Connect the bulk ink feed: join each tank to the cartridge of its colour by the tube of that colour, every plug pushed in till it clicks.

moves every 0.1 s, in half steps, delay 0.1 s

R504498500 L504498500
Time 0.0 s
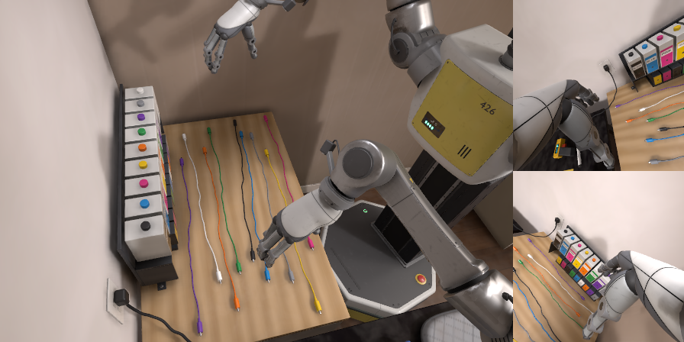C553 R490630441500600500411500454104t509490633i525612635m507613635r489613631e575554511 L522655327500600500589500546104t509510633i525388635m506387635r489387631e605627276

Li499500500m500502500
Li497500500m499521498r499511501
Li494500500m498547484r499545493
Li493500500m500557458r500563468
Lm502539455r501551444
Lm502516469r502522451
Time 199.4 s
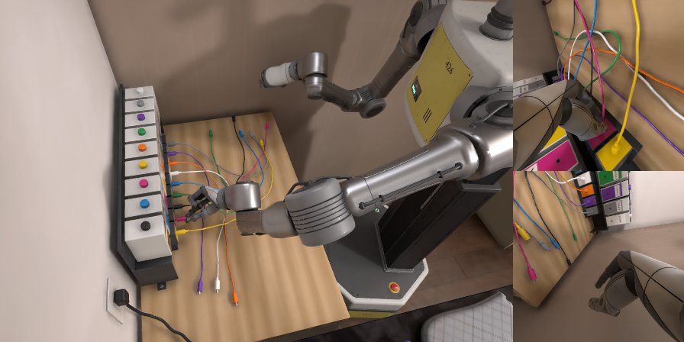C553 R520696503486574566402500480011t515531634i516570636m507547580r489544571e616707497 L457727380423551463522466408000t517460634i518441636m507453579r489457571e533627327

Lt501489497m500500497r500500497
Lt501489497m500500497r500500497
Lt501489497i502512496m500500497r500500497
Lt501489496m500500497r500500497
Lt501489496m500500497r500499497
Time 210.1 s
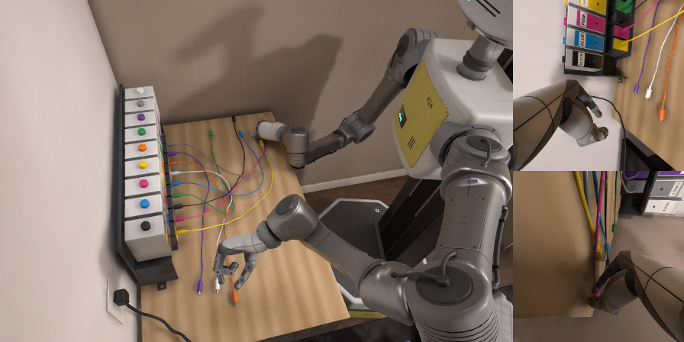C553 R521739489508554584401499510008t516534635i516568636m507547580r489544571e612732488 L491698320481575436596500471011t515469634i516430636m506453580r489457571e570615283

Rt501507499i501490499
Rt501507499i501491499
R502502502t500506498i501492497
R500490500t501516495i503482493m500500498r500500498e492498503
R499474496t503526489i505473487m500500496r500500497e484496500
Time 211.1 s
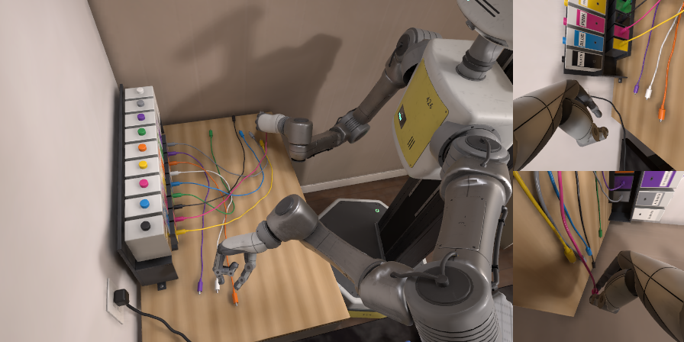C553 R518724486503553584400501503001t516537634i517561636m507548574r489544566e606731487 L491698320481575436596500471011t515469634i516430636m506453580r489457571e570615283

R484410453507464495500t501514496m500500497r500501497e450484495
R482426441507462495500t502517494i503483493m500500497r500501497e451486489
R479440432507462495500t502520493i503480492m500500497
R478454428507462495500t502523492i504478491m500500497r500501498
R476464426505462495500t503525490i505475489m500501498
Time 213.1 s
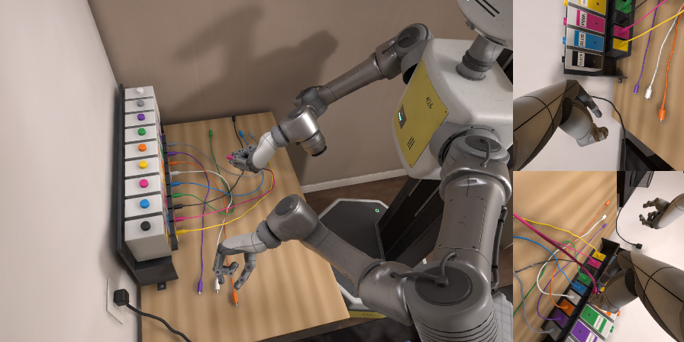C553 R490696411418546535476528407001t516538634i517561636m507549567r489546560e559704488 L491698320481575436596500471011t515469634i516430636m506453580r489457571e570615283

R458498423505460495500t503528488
R451500422503460494500t503528488
R442504423503460494500t503528488
R429512433503464494500t503528488e445422488
R416520450503468494500t503528488e447420488
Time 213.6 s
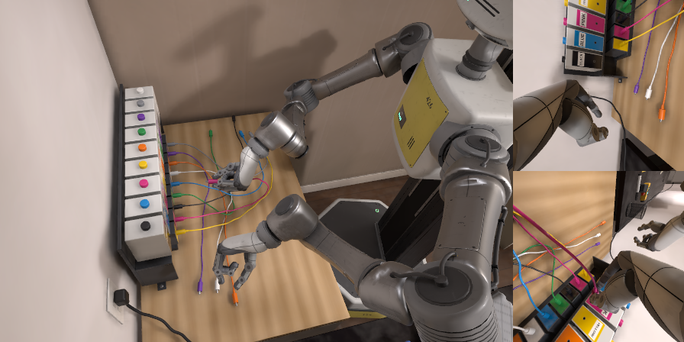C553 R477697389413549509510533406001t516538634i517561636m507549567r489546560e548692483 L491698320481575436596500471011t515469634i516430636m506453580r489457571e570614283

R409522471501480496500t503528488
R414522482t503528488
R429516488t503528488
R445510490t503528488
R468502495t503528488
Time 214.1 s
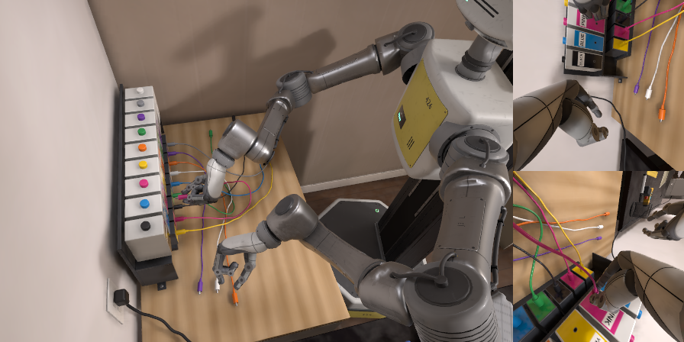C553 R456702381414551499521534409001t516538634i517561636m507549567r489546560e540679477 L491698320481575436596500471011t515469634i516430636m506453580r489457571e570615282

Rt503528488
Rt503525490i505474488
Rt502516494i503482493r500501500
Rt501513496i502486495
Rt501513496
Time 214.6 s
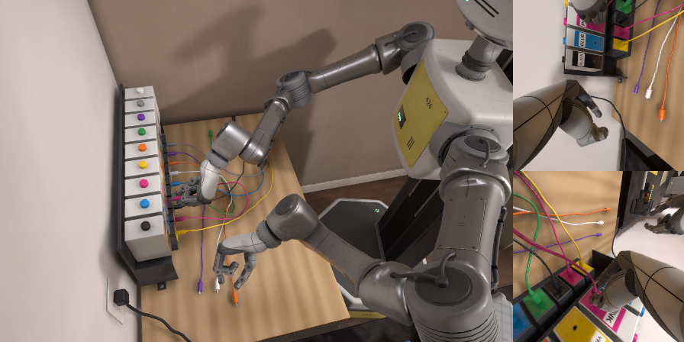C553 R453702381414551499521534408002t516537634i517561636m507549567r489547560e539677474 L491698320481575436596500471011t515469634i516430636m506453580r489457571e570615282

Rt502514496
R502498502t502514496
hold
R502498502
R502498502
hold
R500498500
R499498496502500500500
R499498494
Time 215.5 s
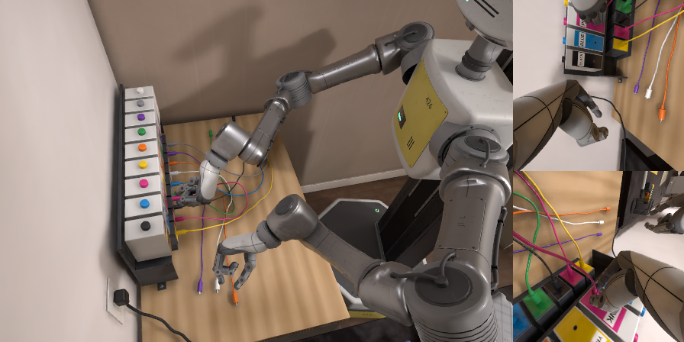C553 R453703381414551499521534408002t516537634i517561636m507549567r489547560e539677474 L491698320481575436596500471011t515469634i516430636m506453580r489457571e570615282

R497498495
R496498499
R496498501
R498498502
hold
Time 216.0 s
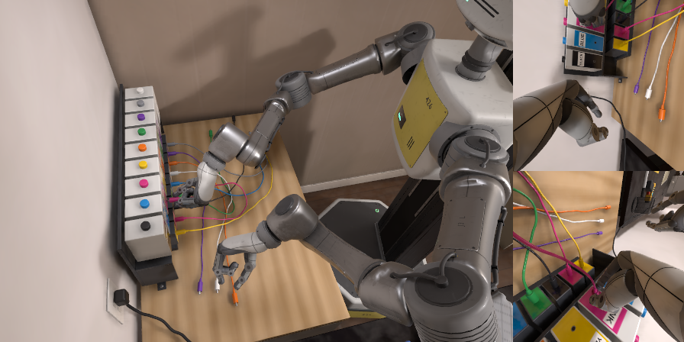C553 R451703380414551500521535409002t516537634i517561636m507549567r489547560e538676472 L491698320481575436596500471011t515469634i516430636m506453580r489457571e570615282

R500496502
R498498502
hold
Rt502517494i503483494
R498498502t503520493i504481492
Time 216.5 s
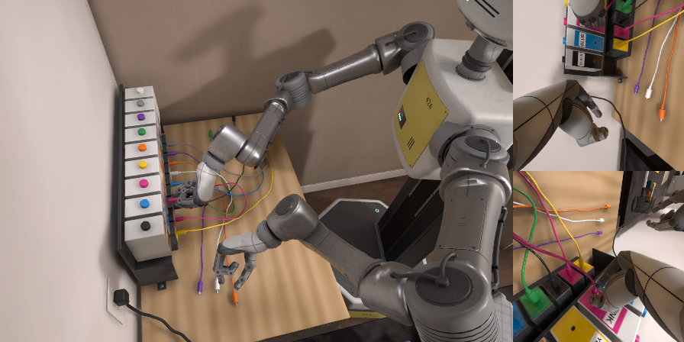C553 R451703380414551500521535409002t516537634i517561636m507549567r489547560e538675472 L491698320481575436596500471011t515469634i516430636m506453580r489457571e570615283

Rt503523492i504478491
R498498502t503525491i503475489
R498498502t504528489i502473487
R496498501t504528488i502471486
R494498501t504528488
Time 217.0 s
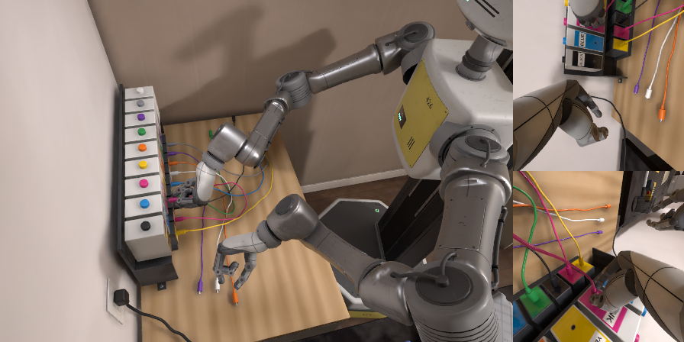C553 R451703380414551500521535409001t516538634i519561636m507549567r489547560e538675471 L491698320481575436596500471011t515469634i516430636m506453580r489457571e570615283

R492498501t504528488i504472486
hold
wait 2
R492498503t505533485i506466482
R488498502t506534484i507464481
R484498502t506535483
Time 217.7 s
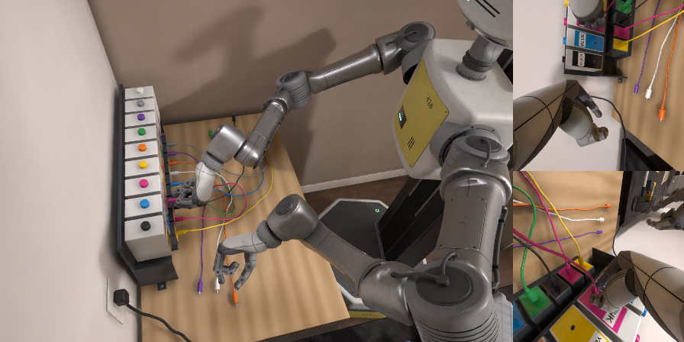C553 R450703379414551500521535409000t517538634i518561636m507549567r489547560e538675471 L491698320481575436596500471011t515469634i516430636m506453580r489457571e570615283

R483500504t506535483
R479500505t504534484i507463480
R477500505t504534484
Rt504534484
Rt504534484
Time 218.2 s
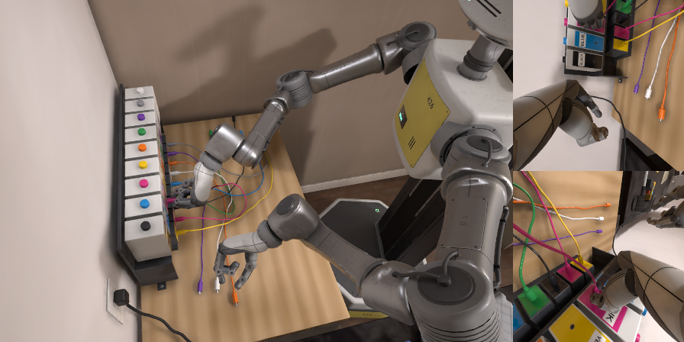C553 R449702379414551499521535409000t517539634i518562636m507549567r489547560e538674470 L492698320480575436596501471011t515469634i516430636m506453580r489457571e570615283

Rt504534484
Rt504534484
Rt504534484
R492500503t504534484
R497500504t504534484
R502500502t504534484
